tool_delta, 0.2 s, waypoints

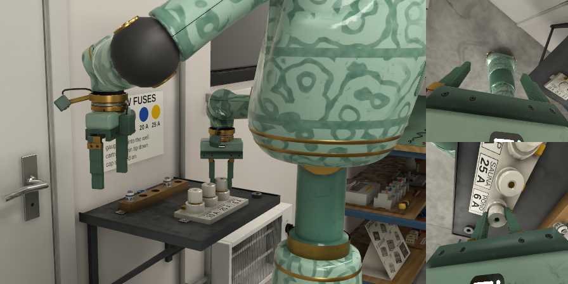R 26 414 1487, 0 100 1, -100 0 -2, 35. L -188 273 1040, 0 100 0, 20 0 98, 110. Base. Camera 1369, 0 20 98, 100 -1 0

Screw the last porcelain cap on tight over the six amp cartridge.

R500500500500500504489 L500500500
